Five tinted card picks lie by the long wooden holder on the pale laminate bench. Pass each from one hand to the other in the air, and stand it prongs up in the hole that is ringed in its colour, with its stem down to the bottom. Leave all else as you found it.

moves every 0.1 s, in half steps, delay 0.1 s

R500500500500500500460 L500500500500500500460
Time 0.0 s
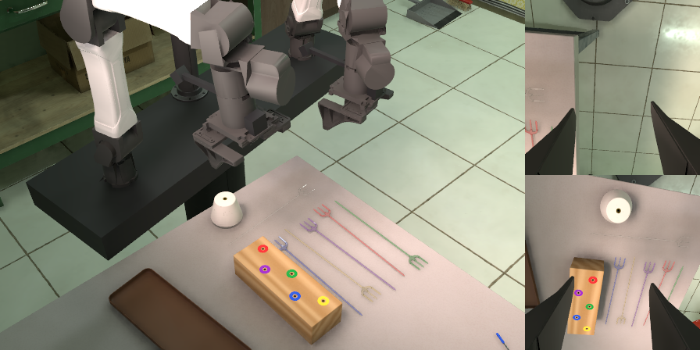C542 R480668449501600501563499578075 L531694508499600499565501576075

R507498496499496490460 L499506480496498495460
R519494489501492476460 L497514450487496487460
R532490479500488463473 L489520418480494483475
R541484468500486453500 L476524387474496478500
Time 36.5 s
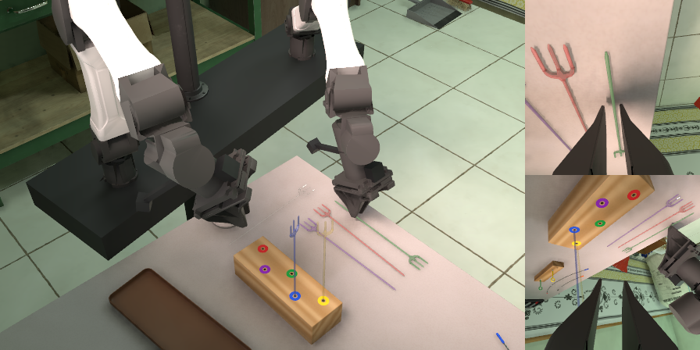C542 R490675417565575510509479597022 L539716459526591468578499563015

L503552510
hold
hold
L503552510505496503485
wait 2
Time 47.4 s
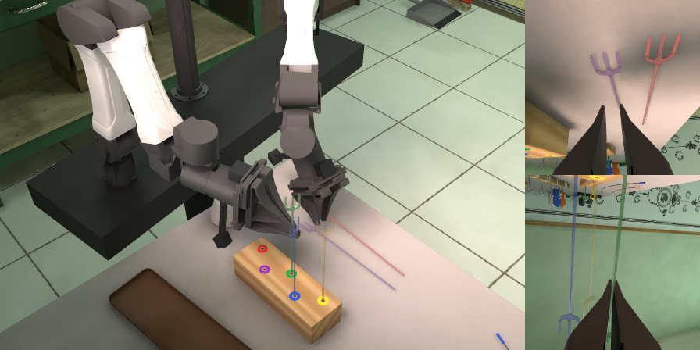C542 R512684411586516452548508588002 L520708448536581453579500561015

R497514503504498502500 L505542512
L503544516
hold
hold
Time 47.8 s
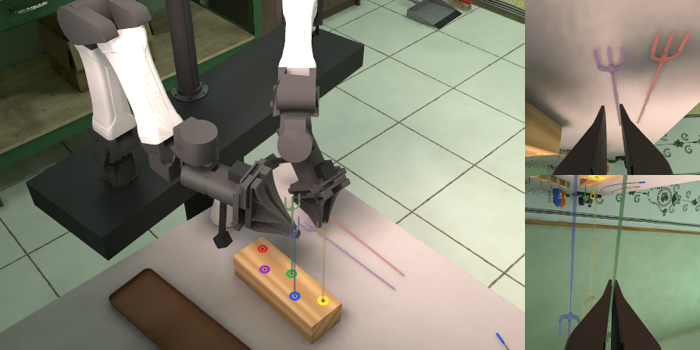C542 R512684411586516452548508588002 L521709447540580455576499565015

R497514503
R497514503504498502520 L498536510
L497538505502496499500
L496542501500496497500
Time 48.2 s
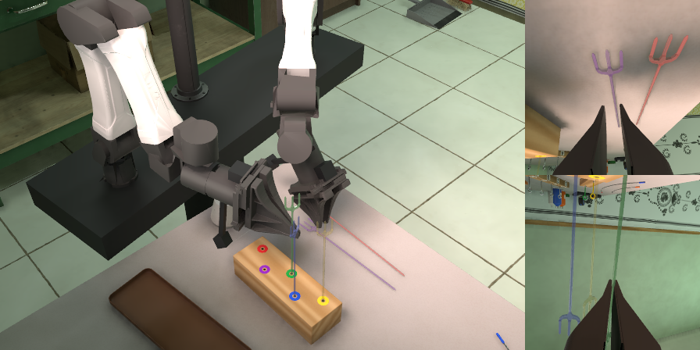C542 R512684411586516452548508588004 L521709447540580455576498565015

L497554503
R495512504 L497564505
R485508513 L496570508503498497500
R471500524505494503500 L495574512
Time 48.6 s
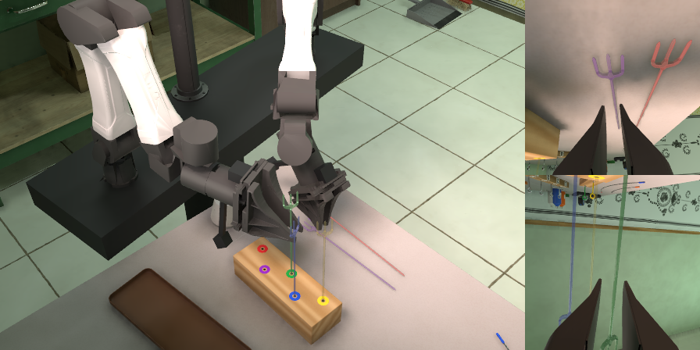C542 R512684411586516452547508588022 L521711447541579455575499566015

R456488537500490503500 L495570512506498498500
R446470545491484502500 L496562511
R453456544482476500500 L496552508
R465462539476466499500 L496552508
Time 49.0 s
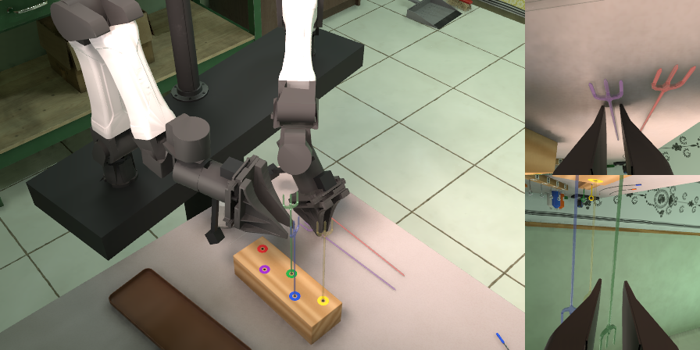C542 R508683413587516453546508588022 L521716448541580455575498566015

R471496534478460505500 L496552508504498499500
R478528529483458511500
R487526519482460510500
R499508508478464505500
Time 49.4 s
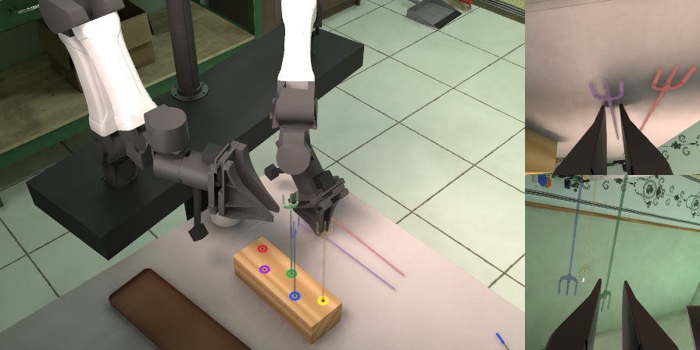C542 R503678416592511462536517592022 L521716448542579455575498566014

R504496502480470501500
hold
R509480498485484497500
hold
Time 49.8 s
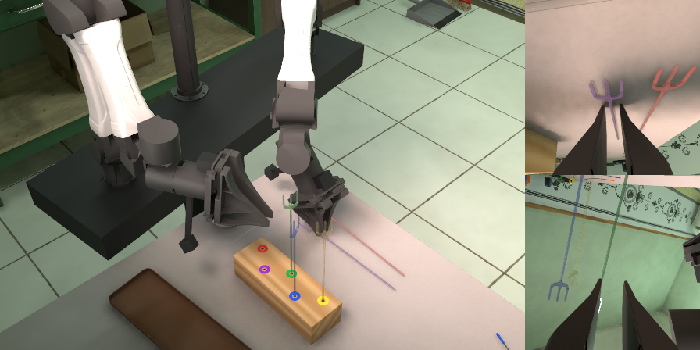C542 R501681417595513473524522595022 L521716448542579455575498566014

hold
hold
L496552508506498501486
hold
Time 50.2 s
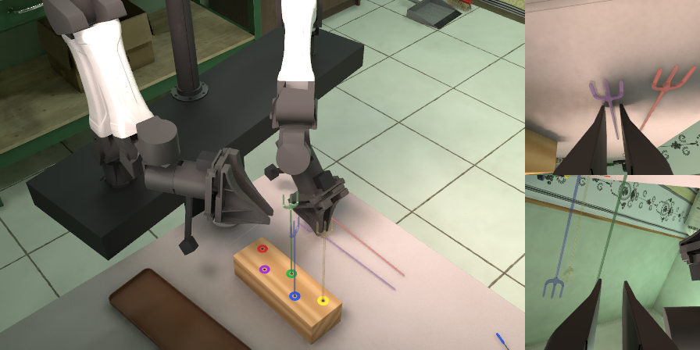C542 R502681418596512476521524595022 L521716448542579455575498566014

hold
hold
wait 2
R508494506490492498500 L496504511506498501500
R511500522487486497500 L496460511504498502500
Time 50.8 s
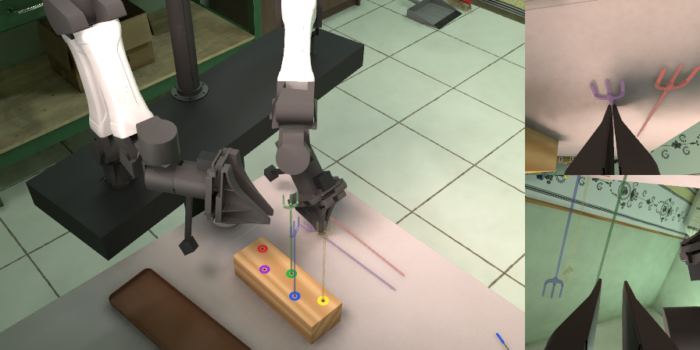C542 R502681418596512476520525595022 L521716448541579455575498566001

R515498537483480496500 L490422516505496512500
R520494549479476494500 L485388523504496523500
R522480560475474492500 L481364524500494537500
R524462563471474488500 L477346522494492549500
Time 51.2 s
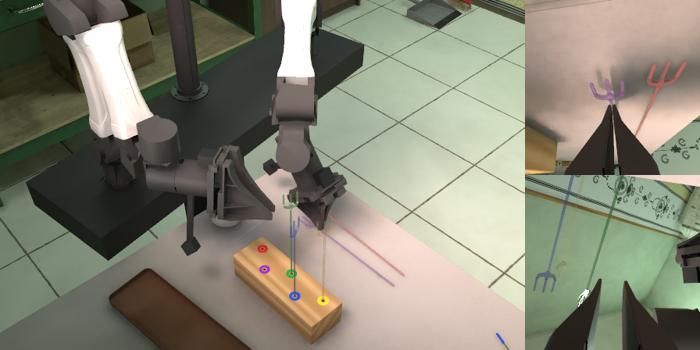C542 R503680421598510481516530594022 L521713450540582458575498566001

R524456560467476486500 L482338523492488559500
R523454559467476486500 L491344526491484565500
R522456557467476486500 L491360533496484566500
R520464559470476486500 L483376543500484568500
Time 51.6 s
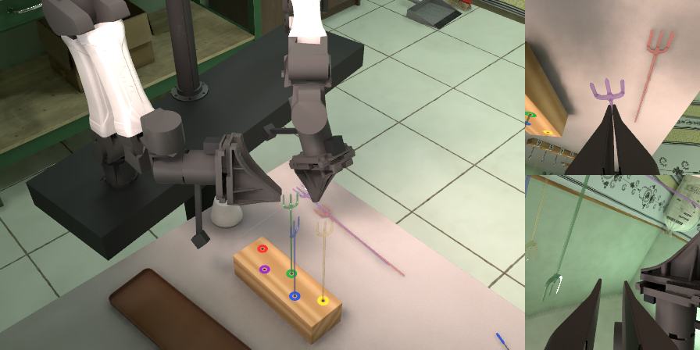C542 R507677428599504490507539592022 L519695451523587457571516569001

R519470560471476488500 L475384545501486570500
R519472563473476489500 L469384541501488570500
R519472563473476489500 L470378538498488569500
R519472563471476490500 L473370533497488571500
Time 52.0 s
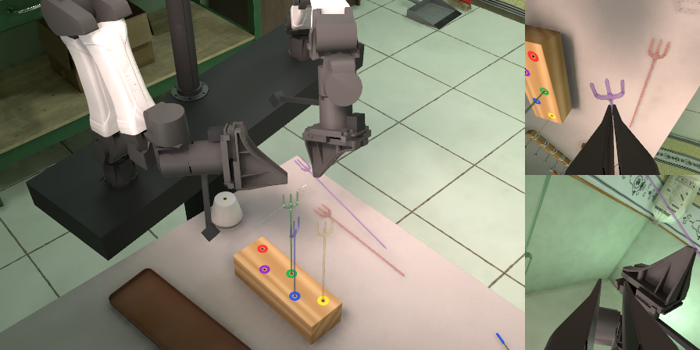C542 R510674435600500500500547588022 L519685456501591459560532574001

R517472561471476490500 L476364533495486569500
R517470561471476490500 L476362533494486570500
R523460559470476486500 L477362535494486570500
R531448555467476483500 L475364536495488569500
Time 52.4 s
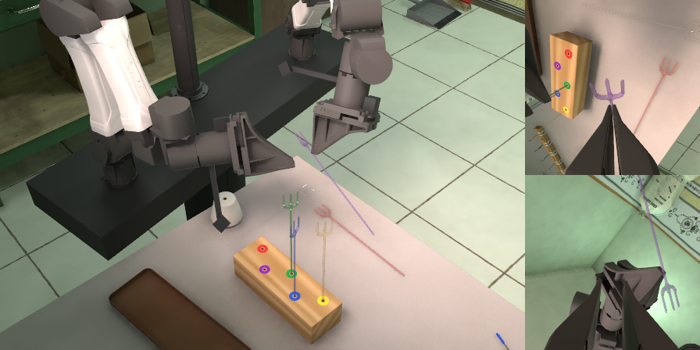C542 R513672443599498510493556583022 L518673459478588458544547577001

R531448555469476482500 L477374538497488568500
R531450552469478482500 L481388539498488567500
R529464547474478485500 L486398533496488561500
R528484539479482491500 L492410525493490550500
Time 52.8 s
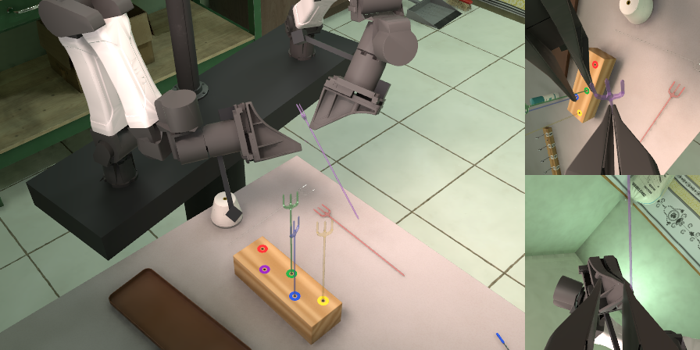C542 R516669450598495520487563576022 L516662463458579456526557578001

R522494529485484494500 L494426515492492540500
R518498519487488497500 L495440504490494529500
R513494513
hold
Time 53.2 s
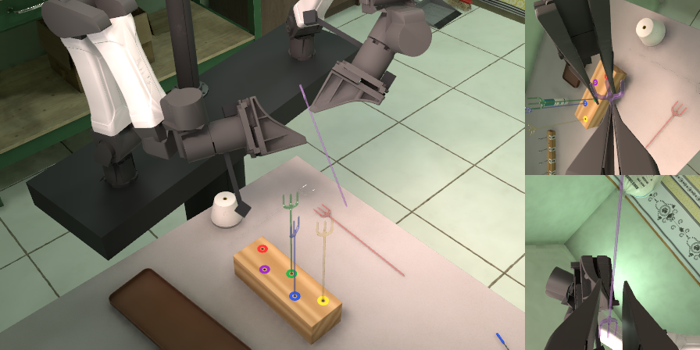C542 R518669454596496526484567572022 L516656465447571454513560579001

R511488507 L497464503
hold
R511492504
R516500497501500502500
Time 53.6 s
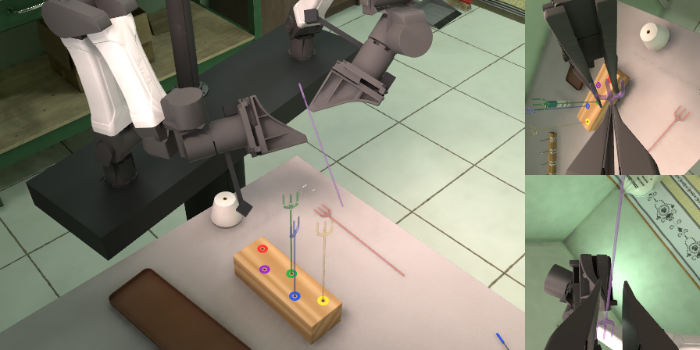C542 R518669454596495527484569571022 L516655465445570454511560579001

R523510494507506505500
R535512495505506506500
R544510497502506506500
R548504501
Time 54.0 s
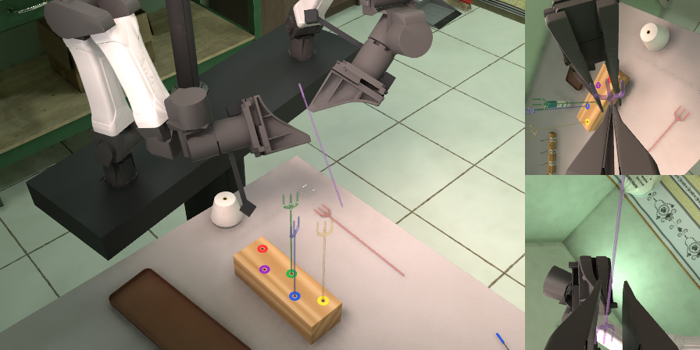C542 R520669455596496526483568572022 L515655465445570454511560579001

R545498504497504503500
R538498505
R527502501
R519506497
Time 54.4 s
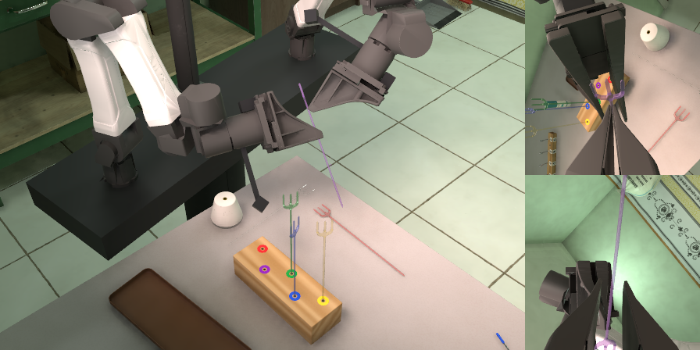C542 R525668456596496527483568571022 L516655465445570454511561579001

hold
hold
R510504494498502501500
hold
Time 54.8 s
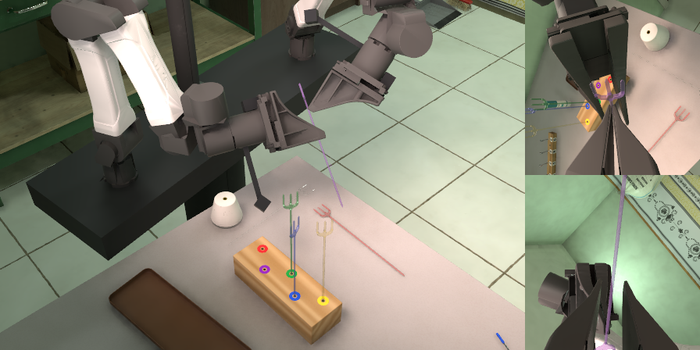C542 R526669456597497526483568571022 L516655465445570454511561579001

hold
R512502495498502501478
hold
hold
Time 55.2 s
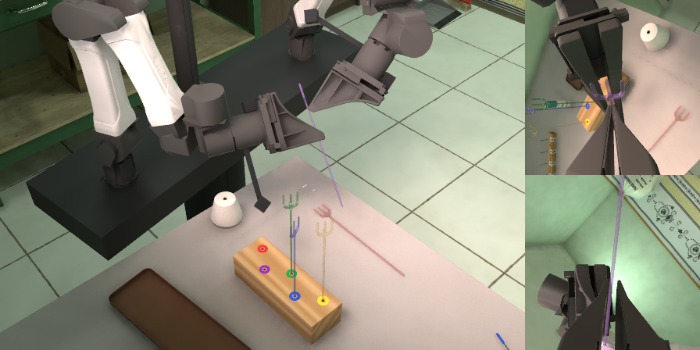C542 R526669456597497525483568572003 L516656465445570454511560579001

hold
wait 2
R509502498 L501466504493498504514
hold
hold
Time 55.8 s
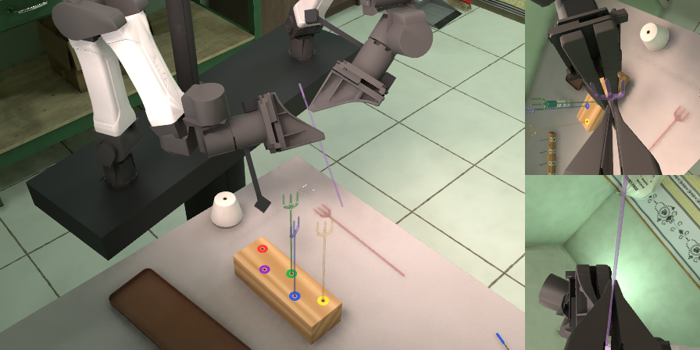C542 R526669456597497525483568572002 L516655465445570454511560579014

hold
R503496500499500498500 L505478509495500504500
R490488503496496495500 L513496515503504503500
R477488501502498496500 L531512516503506497500
R464494491516500500500 L553522510501508486500
R450502477529504507500 L561532496494512474500
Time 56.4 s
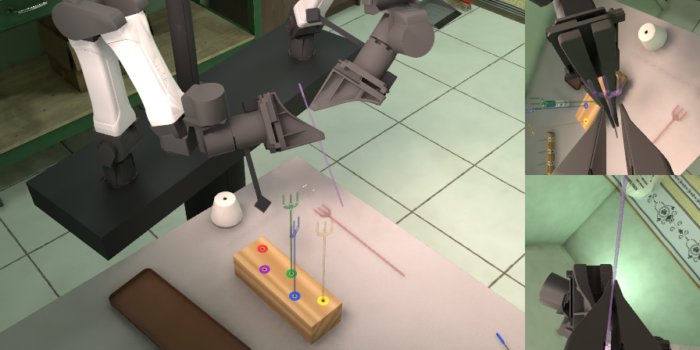C542 R526669456597497525484568572002 L517655466445570455512560579015

R440510456542512512500 L553550482489516465500
R438504435548518514500 L539574475488520458500
R441492417551522515500 L530594470489522452500
R439486405556524513500 L526584465483522449500
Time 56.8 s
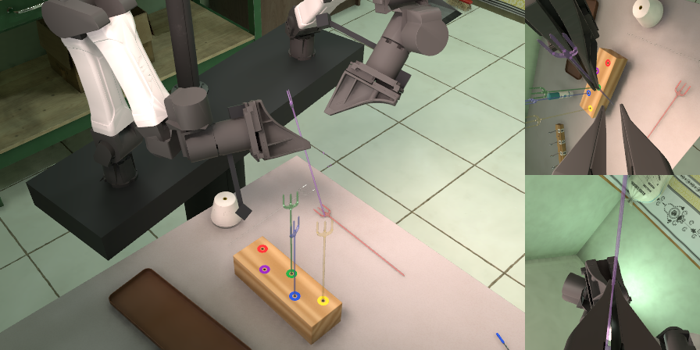C542 R519669448598496517488557581002 L523658464451574453523563574015

R439486402556526513500 L526556460472522445500
R442494403557526512500 L519540458468524443500
R448508403557526512500 L519542461471524443500
R450522403556528513500 L522540461471522443500
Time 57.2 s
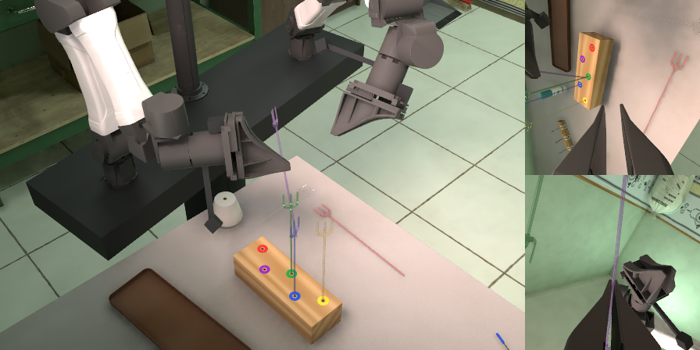C542 R510667432600499500500538592002 L526667460462579452542561567015

R455532402554532512500 L528534458471522443500
R461532410550532510500 L528530458471522443500
R471530428545528510500 L528524461472522445500
R480528454535522507500 L521522466473520449500
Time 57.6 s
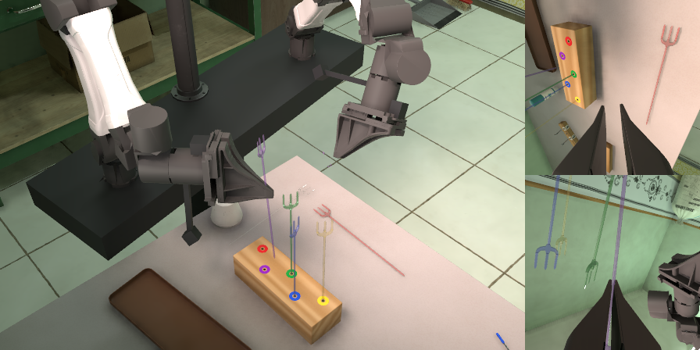C542 R503670418599505485514519597002 L528677456474582449560555558015

R492530484526512507500 L514518476478518455500
R496532501 L509508482481516461500
R498530504 L506492485
L506478485484510477500
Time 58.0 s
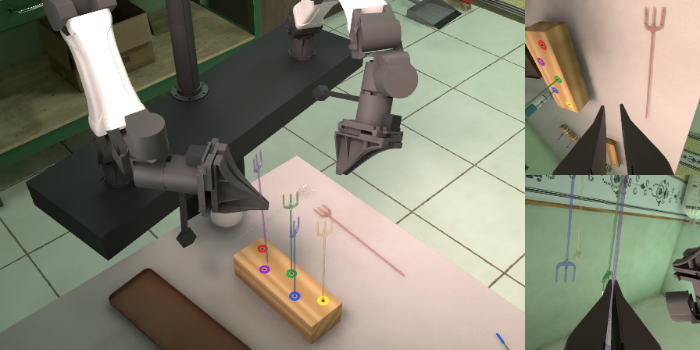C542 R501672415598508481519510598002 L529685455484584448572546552015

R497524503510504502500
hold
hold
hold
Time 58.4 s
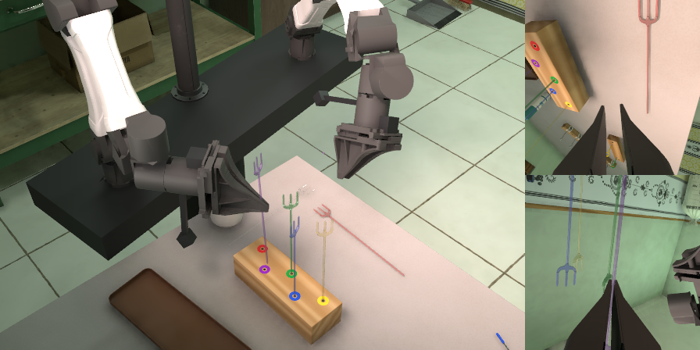C542 R501673415598509481519508598002 L530686454487583446575544549015

R496518501504502505500
R494520502501500507500
R494522502499500508500
R494526502501500510500
R494524502
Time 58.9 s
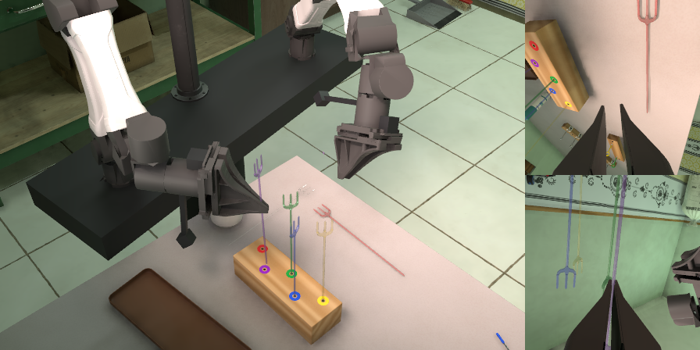C542 R501674415598510481519508598002 L530686454487583446576544549015

hold
R496518501501500507500
hold
hold
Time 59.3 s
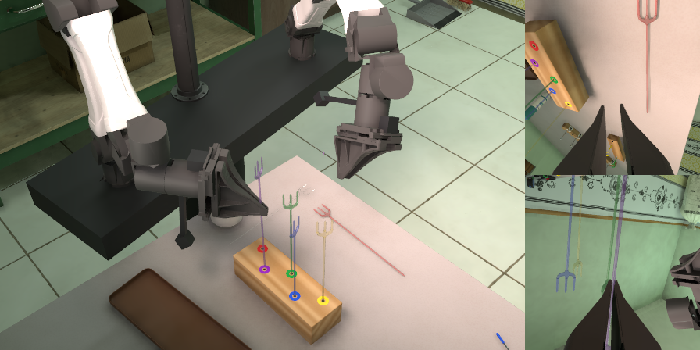C542 R501675415597512481518508598002 L530686454487583446576544549015

hold
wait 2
R500520500504500505500
R500530500508500506500
R500540500509500508500
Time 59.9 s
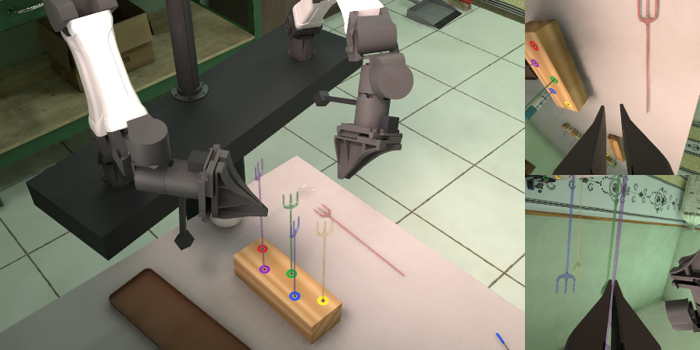C542 R501676416597513481518508598002 L530686454487583446576544549015

R500546500511500509500
R500542497506502508500
R502544496506502508500
hold
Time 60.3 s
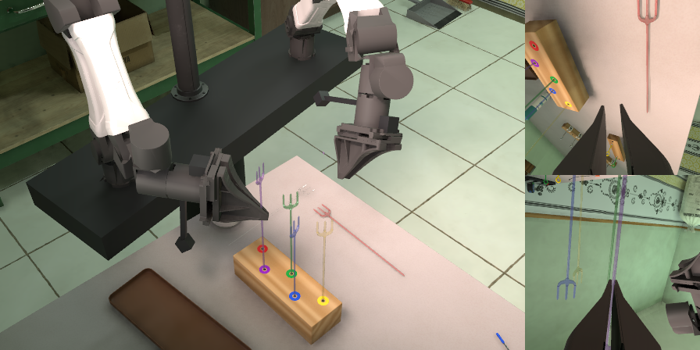C542 R501678415597514482518507598002 L530686454487583446576544549015

R502524499503500503500
hold
hold
R502514506503498500500 L516498482493498480500
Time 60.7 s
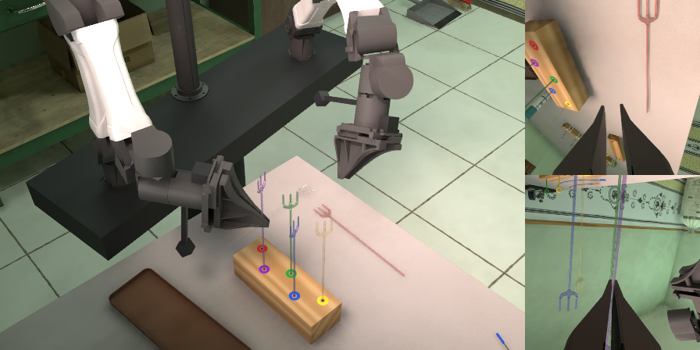C542 R501681415597516482518506598002 L530686454487583446576544549015

R503518510503496497500 L532526470496492467500
R501528507503498497500 L542546460498488454500
R497536505 L544562450500486448500
R494540505505500496500 L543580446504486442500
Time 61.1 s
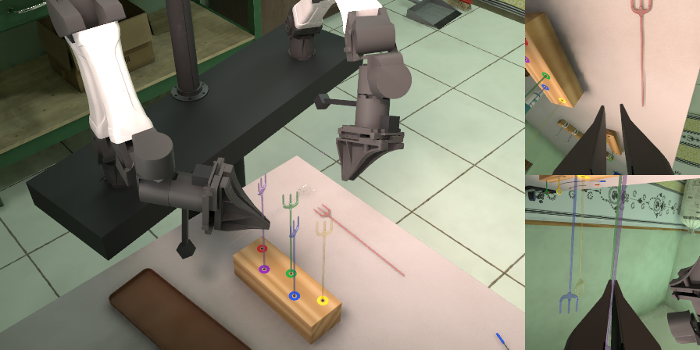C542 R501682415597516482518505598002 L533686452495583445577538550015

R494540505 L543592446505486441500
R496536508506498498500 L540594454507486442500
R495532509 L533588462506486445500
R495522509 L524572467503488451500
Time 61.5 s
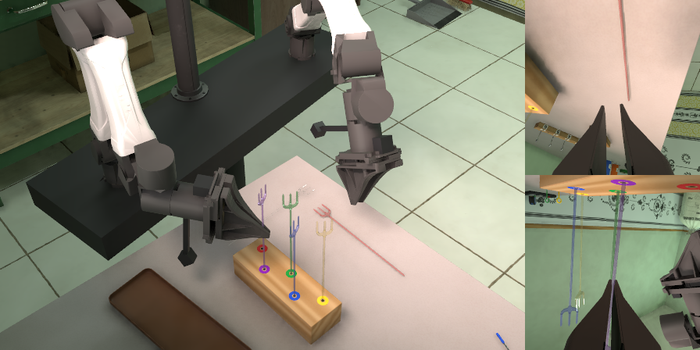C542 R501688414597516481518504598002 L537697446517584448581519556015

L515560472502492459500
L508554485504496468500
L505554496506498476500
R496514508 L504544502
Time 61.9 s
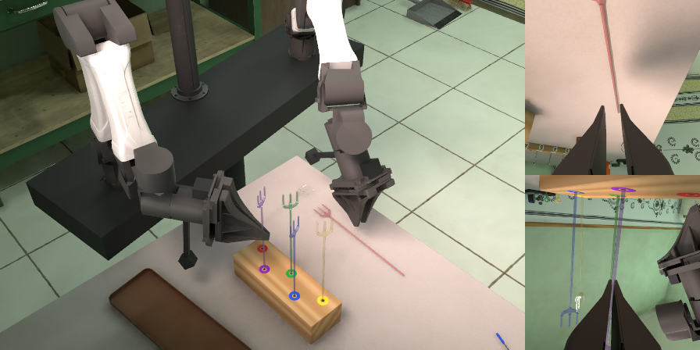C542 R501688414597514481518505598002 L538707444533581452580502560015

R499510506504500502500 L507538502
R499508506 L505534503
hold
L499532506506502495500
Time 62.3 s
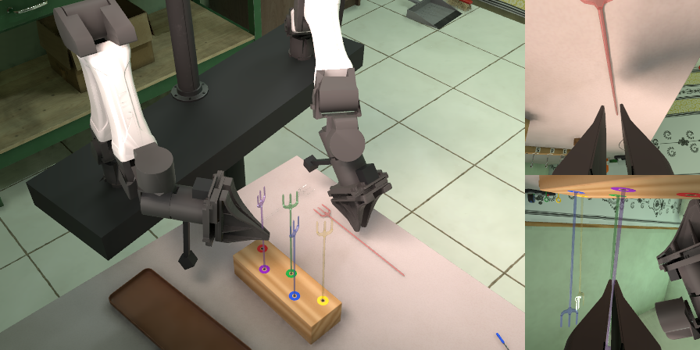C542 R501688414597514482518505598002 L539709444538580453579499561015

hold
L499528506
R498508504504500502520 L499530506
L499538506
L498548504
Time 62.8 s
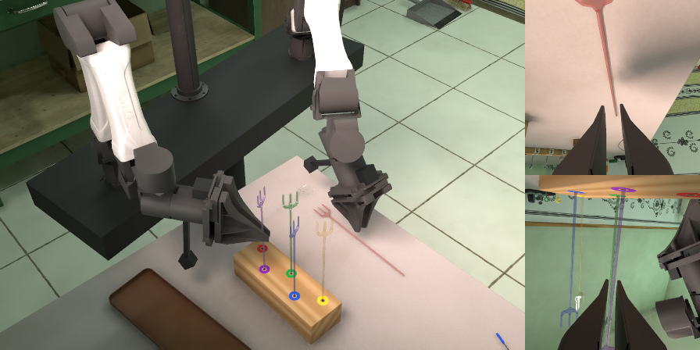C542 R501688414597514482518505598019 L539709444538580453579498561015

L499558506
R495506507 L499570506
R484502516501494502500 L499578511
R471494524501490502500 L499582511509502495500
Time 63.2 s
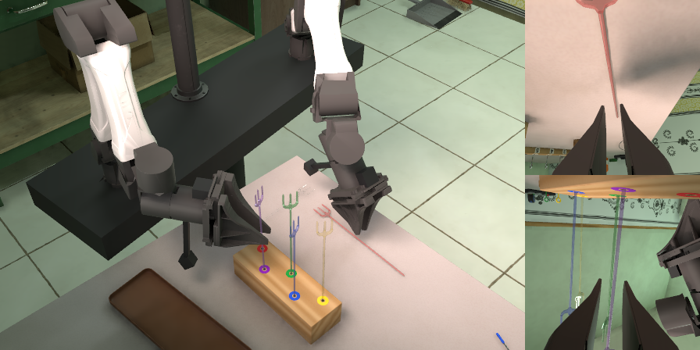C542 R501688414597514482518505598022 L539711443538579452579499561015

R453484531497486500500 L497574513
R439472530492484499500 L499564511
R442470530485480497500 L499554508506502495500
R452478530479474500500 L499552508
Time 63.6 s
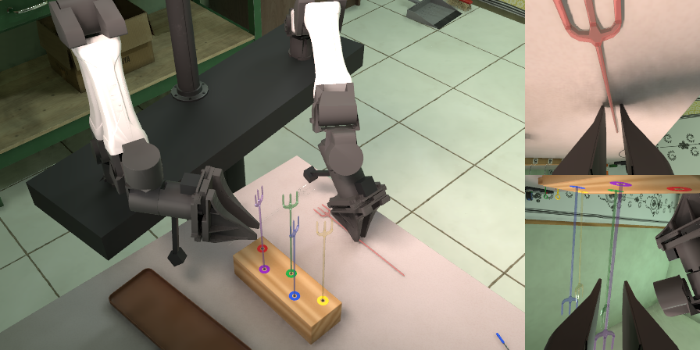C542 R495685416598513483516507598022 L539716444538580453579498561015

R468496524477468501500
R480508517476464502500
R489508512477466501500
R494502505476470499500
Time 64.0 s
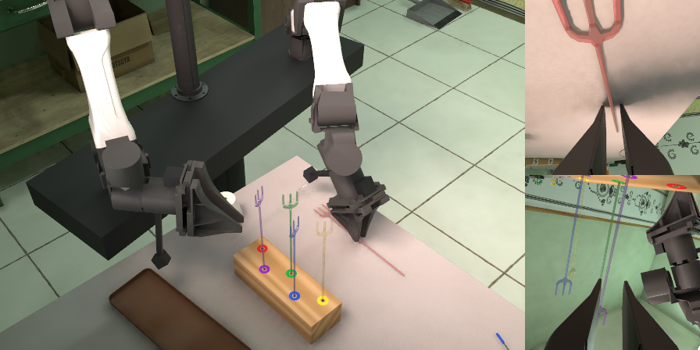C542 R490683417599511491507517598022 L539716444539579453579497561015

R497484500475476498500
R499468498475482495500
R499466498481486495500
hold
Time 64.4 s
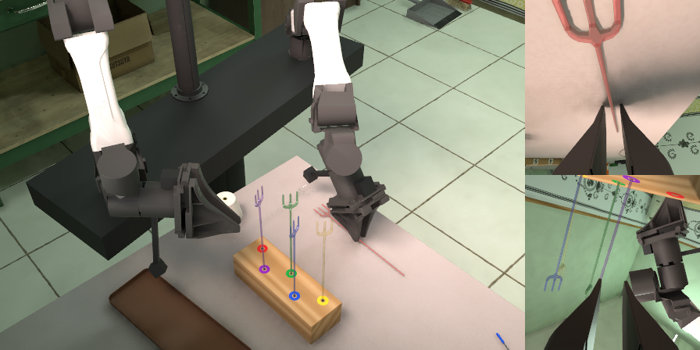C542 R489683417599511500498525597022 L539716444539579453579497561015

hold
R502478496
R502484496493496498500 L498552510507500499485
hold
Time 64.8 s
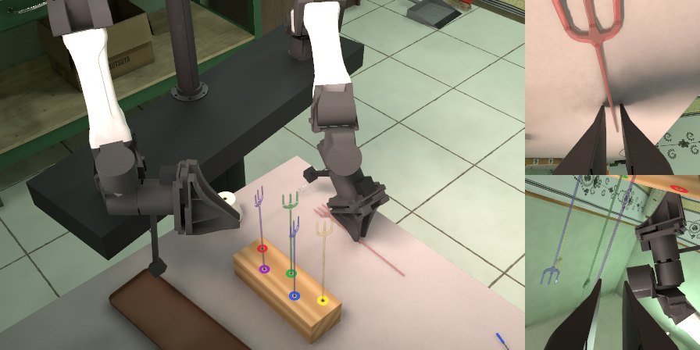C542 R489682418599510502495528596022 L539716444539579453579497561015

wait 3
L500552516
hold
hold
R508480501491500495500 L500504513507500499500
R515474508487502490500 L501458510506500501500
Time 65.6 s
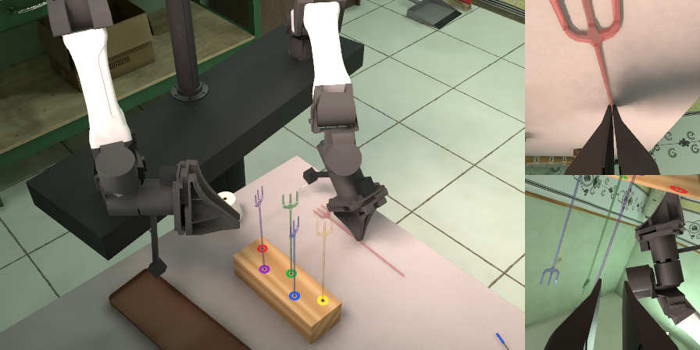C542 R489682418599510502495529596022 L539716444539579452579497561001

R525464524481500487500 L493418514503498510500
R531460540480500485500 L484384518501496523500
R538458554479498484500 L475362521495492538500
R540450558476496484500 L470348523491490549500
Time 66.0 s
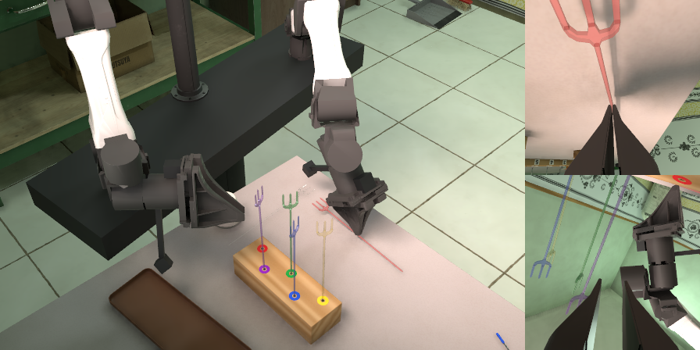C542 R492680421600507504494533594022 L538712445537582455579498561001

R542448556472496482500 L472346529489486556500
R541450555470498483500 L474356532489484561500
R541454555470498483500 L475372539493484563500
R539458556472498485500 L471386543496486566500
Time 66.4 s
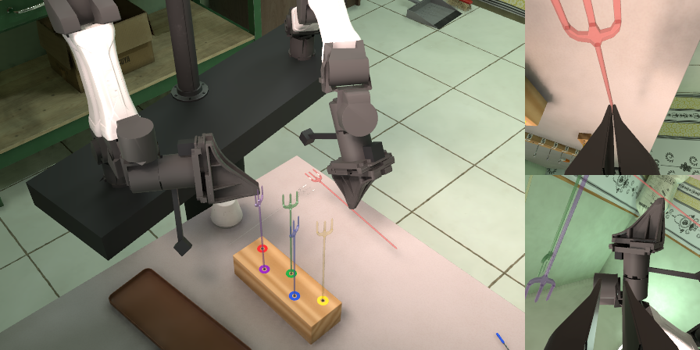C542 R499675431600501509492544590022 L535696448521586454575516564001

R539460553472500485500 L467392541497486568500
R541460552472500485500 L465390539497486568500
R545450548470500483500 L464384538495486569500
R548438545469500479500 L464378535494486568500
